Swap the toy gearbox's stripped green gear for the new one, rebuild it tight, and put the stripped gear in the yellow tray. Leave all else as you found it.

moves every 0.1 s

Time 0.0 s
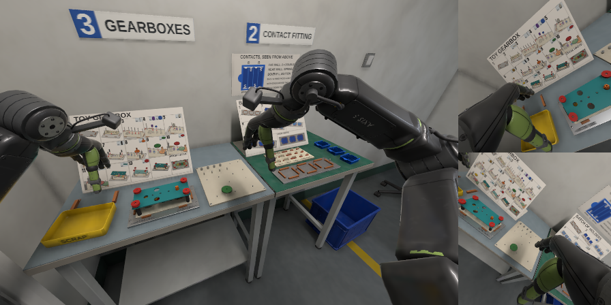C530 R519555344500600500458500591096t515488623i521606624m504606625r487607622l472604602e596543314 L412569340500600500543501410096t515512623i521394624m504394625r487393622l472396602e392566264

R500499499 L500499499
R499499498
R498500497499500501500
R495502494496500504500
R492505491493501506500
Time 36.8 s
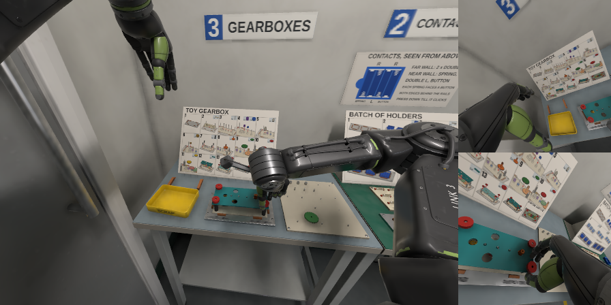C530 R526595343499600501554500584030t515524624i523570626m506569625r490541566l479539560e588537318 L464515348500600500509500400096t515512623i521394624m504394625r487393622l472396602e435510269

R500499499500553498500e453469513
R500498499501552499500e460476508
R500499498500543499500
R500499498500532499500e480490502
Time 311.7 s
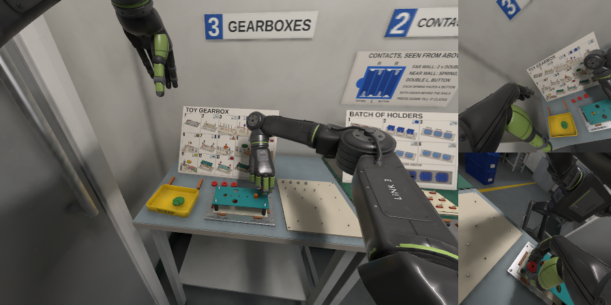C530 R528595358500600500497500400021t514527624i524563625m506563625r490540566l479539560e572544328 L464513349501600500509500400096t515512623i521394624m504394625r487393621l472396602e440507267

R500499498501533500500t502512497i499497498m499495497r500500497l501500497
R500500498501543500500t502509498i499498499m499496498r500500497l501500497
R499500498501550499500t502510498i500497499m500495498r500500497l501500497e538503481
R499500498501554499500t502511497i500496499m500494498r500500497
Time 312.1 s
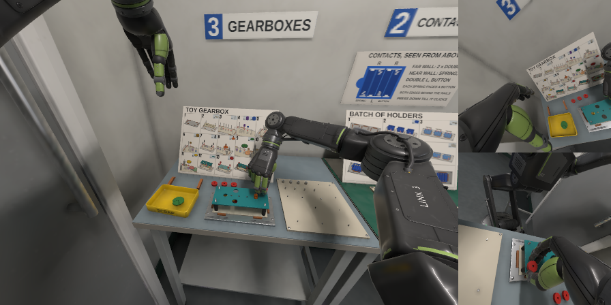C530 R528595358501600500435501424019t515529624i523562624m506563624r490540562l479539556e584545323 L464513349501600500509500400096t515512623i521394624m504394625r487393621l472396602e439507267

R499500497501555500500t502513496i499495499m500493498r500500497l500500498
R499501497502555500500t502515495i499494498m500492497r500500497l500500498e543506468
R499501498502554499500i499495499l500500498
R499501498501551499500t502516495i499494498m500491497r500501497l500501498
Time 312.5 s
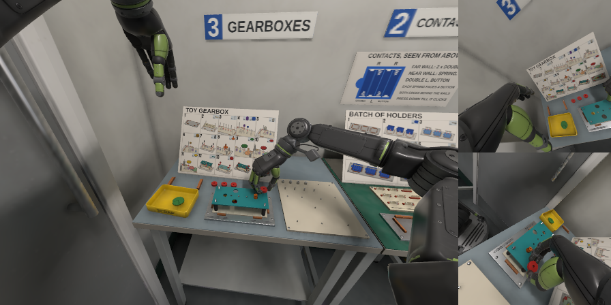C530 R528595358501600500400501495017t515530623i523561624m507563624r490540559l479539553e602548310 L464514349501600500509500400096t515512623i521394624m504394625r487393621l472396602e439507267

R499501498501548500500m499491497
R499502498502545500500
R499502498502543499500r499501499l500501499
R499501498501543499500
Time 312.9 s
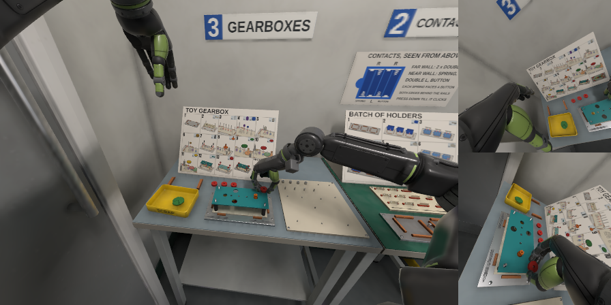C530 R528595358500600500419500558017t514530623i523561624m506563625r490541557l479541552e609552302 L464514350501600500509500400096t515512623i521394624m504394625r487393621l472396602e439507267

R500501499501543499500e499495499
R500501499501542498500i500495499r500502499l500501499
R500501499501544498500e488494514
R500501499501549498500
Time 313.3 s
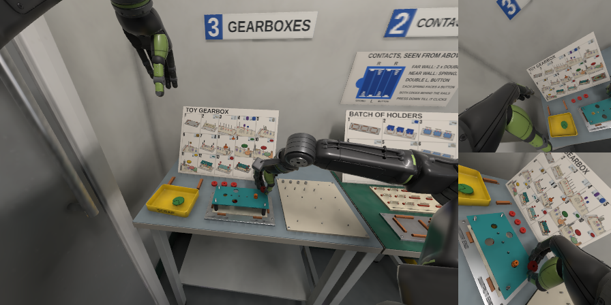C530 R528595358499600500471500596017t515530623i524561624m506563625r490543556l478542551e608549304 L464513350501600500509500400096t515512623i521394624m504394625r487393621l472396602e439507267

R500500499501552498500
R500499499502554498500
R500499499502555498500e456478531
R500499499501555498500
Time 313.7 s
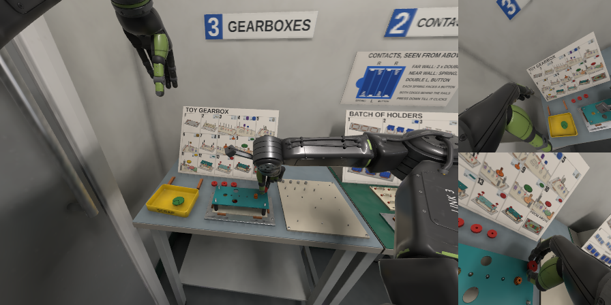C530 R527595358499600500549501587017t515530623i524561625m506563625r490543556l478542551e592541317 L464513350501600500509500400096t515512623i521394624m504394625r487393621l472396602e440507267

R500499499501554498500e452480523
R500498499501554498500e453478517
R500498499501555498500e455477512
R500498499501554498500e460482508
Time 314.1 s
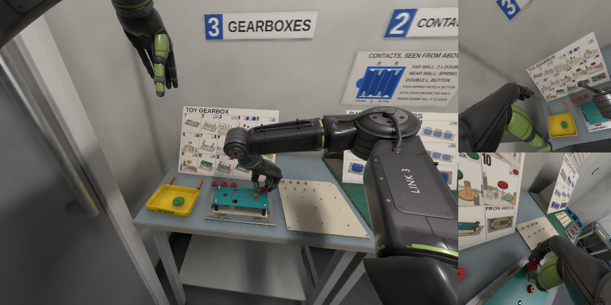C530 R527596358499600500594501533017t515530623i524562625m506563625r490543556l478542551e573532324 L464514349500600500509500400096t515512623i521394624m504394625r487393621l472396602e440507267

R499497499501546499500e470488505
R499497499501525499500
hold
R500499498500500500500t500510498i499496499m500492497
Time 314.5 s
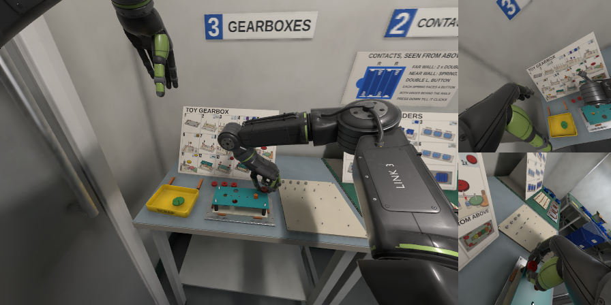C530 R527596358501600500600499491017t515530623i524561625m506563625r490543556l478542551e565529325 L464514349501600500509500400096t515512623i521394624m504394625r487393621l472396602e439507267

Rt500509498
hold
R499498499500496500500t500505499i499498500m500496499
R499498499500490500500t500501500i501500500m499500500
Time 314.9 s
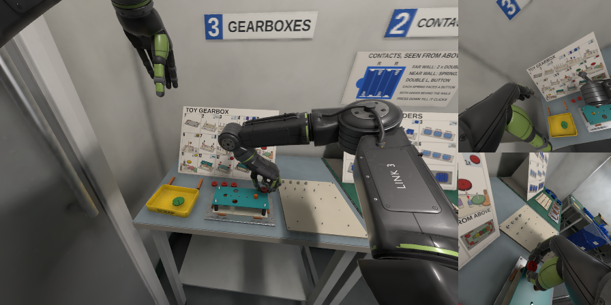C530 R527596358500600500600500493018t515529624i524562625m506563625r490543556l478542551e566529325 L464514349501600500509500400096t515512623i521394624m504394625r487393621l472396602e439507267

R499498499500478500500t500498500i500502500m500502500
R500499499499462501500t500496500i500504500m500504500
R500499499499451501500e529496488
R500498498499448501500t500498500i500503500m500504500r500499501l500500501
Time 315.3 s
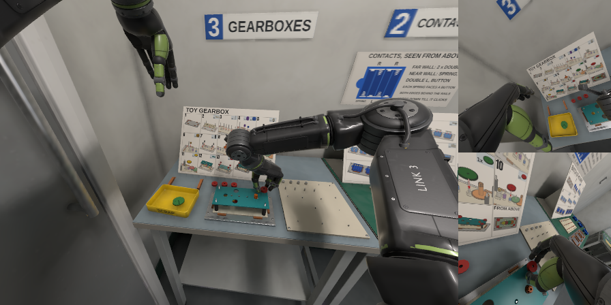C530 R527595358500600500585500553026t515526624i524566625m506567626r490543556l478542551e574528322 L464514349501600500509500400096t515512623i521394624m504394625r487393621l472396602e439507267

R500498498499447500500i500503500r500498504l500498504
R499499498499447501500t500499500r500499503l501497504e549522481
R498499498499447501500r500499506l500499504
R499500498499447501500l501500502e546538476
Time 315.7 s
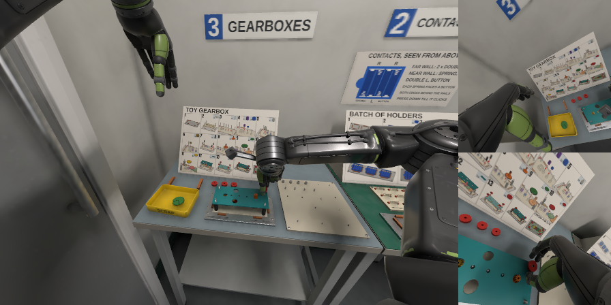C530 R527595358500600500521500598029t515525624i524569625m506569626r490541561l478540555e593535314 L464514350501600500509500400096t515512623i521394624m504394625r487393621l472396602e439507267

R499499499499449501500
R500500499499451501500r500500502l500500502
R500500498499452501500r500500502l500500503
R500500498499455501500r500500502l500500502
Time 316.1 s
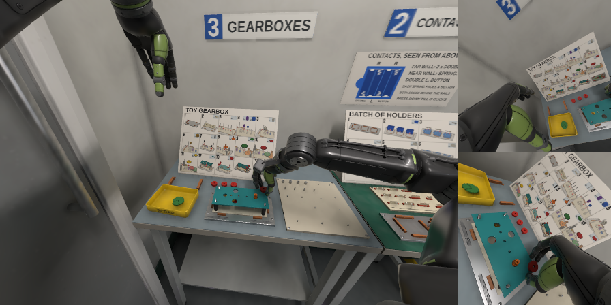C530 R527595358501600500450500587029t515525624i524569625m506569626r490541564l478540558e607549304 L464514350501600500509500400096t515512623i521394624m504394625r487393621l472396602e439507267

R500499499498457501500l500500502
R499499499498457501500r500499501
R499499499499458501500l501500501
R500498499499457501500
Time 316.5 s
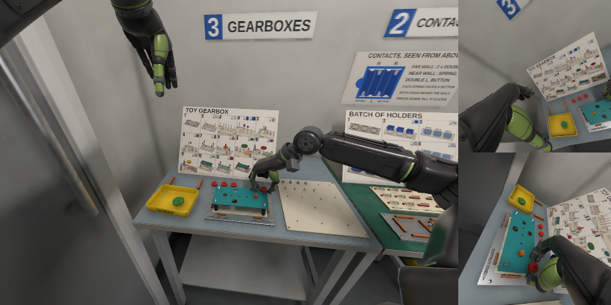C530 R527595358501600500409501541029t515525624i524569625m506569626r490540566l479540559e609551303 L464514350501600500509500400096t515512623i521394624m504394625r487393621l472396602e439507267

R500498499499455501500
R500498499499453502500
R500498499499450501500l500499500
R500498499499448501500
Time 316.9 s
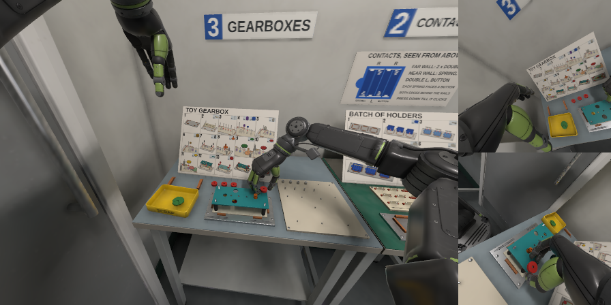C530 R528595358501600500405501470029t515525624i524569625m506569626r490540566l479539560e601549312 L464514350500600500509500400096t515512623i521394624m504394625r487393621l472396602e439507267

R500497499499447501500
R501497499499447501500
R501499499499447500500e458492524
R500500499500447500500
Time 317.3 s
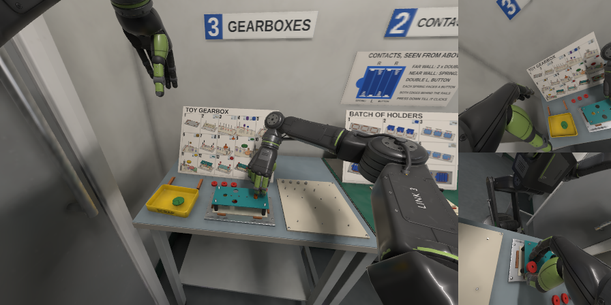C530 R528595358499600500446499416029t515525624i524569625m506569626r490540566l479539560e584547323 L464514349501600500509500400096t515512623i521394624m504394625r487393621l472396602e439507267

R500498500500447500500
R501499500499451499500e466493512
R501499499500470498500
R501498499501489499500
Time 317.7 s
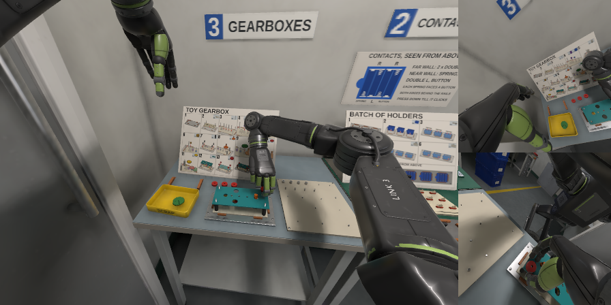C530 R528595358500600500508500400029t515525624i524569625m506569626r490540566l479539560e571545328 L464514349501600500509500400096t515512623i521394624m504394625r487393621l472396602e440507267

R501499499
R500499499500500499500
hold
hold
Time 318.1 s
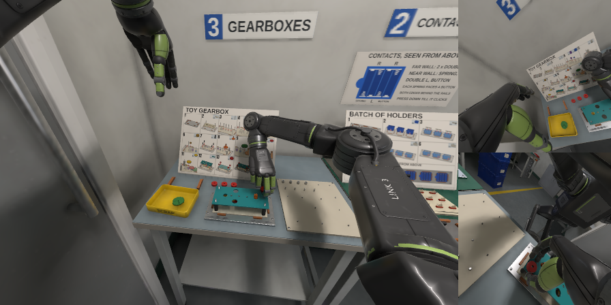C530 R528595358500600500510500401029t515525624i524569625m506569626r490540566l479539560e571544328 L464514349501600500509500400096t515512623i521394624m504394625r487393621l472396602e439507267

Rt500504501i500495500m500495500
hold
R500499499501502500500t500504500i500495500m500494500
R500499499500503500500t500503500i500498500m500498500
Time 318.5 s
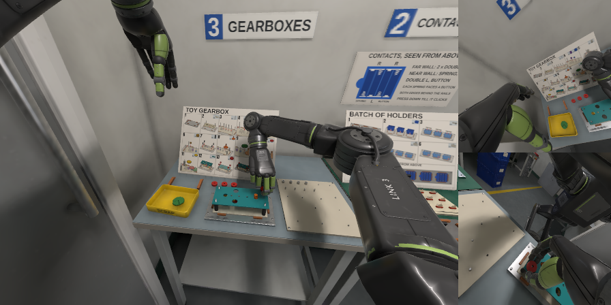C530 R528595358500600500509500400021t515528625i524563625m506564626r490540566l479539560e571544328 L464514349501600500509500400096t515512623i521394624m504394625r487393621l472396602e439507267

R499499498500506500500t501505499i499498500m500498499
R499499498500510500500t501512497i499496499m500496498r500500497l500500498
R500499498501521500500t501510497l501500497e512500496
R500499498501533500500t501511497i499496498m500496498r500500497
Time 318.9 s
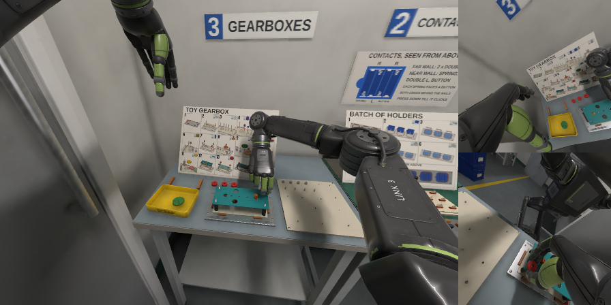C530 R528595358500600500484500401018t514530624i524563625m506563625r490540563l479539557e574545327 L464514349501600500509500400096t515512623i521394624m504394625r487393621l472396602e439507267

R500499498501543500500t502512496i499495498m500495498r500500497l501501497
R500500497501550500500t502514496i499494498m500494498r500500497e538503482
R499500497501554499500t502516495i499493498m500494497r500500497l500500498
R499500497501555499500t502517495m500493497r500500497l500500498
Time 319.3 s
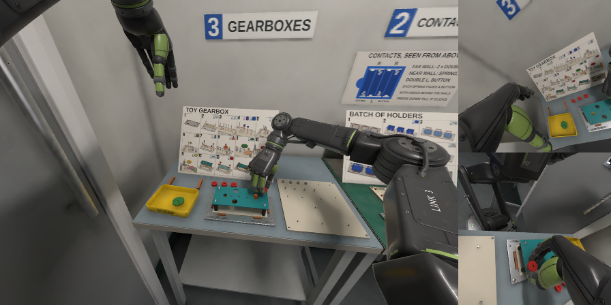C530 R528595358501600500420501440017t514530624i523562625m506563624r490540560l479539554e589546320 L464513349501600500509500400096t515512623i521394624m504394625r487393621l472396602e439507267

R499500497502554500500t503517495l500500498e542507469
R498501497502554500500m500494498r500501498l500501498
R498501497501551500500
R498501497501548500500
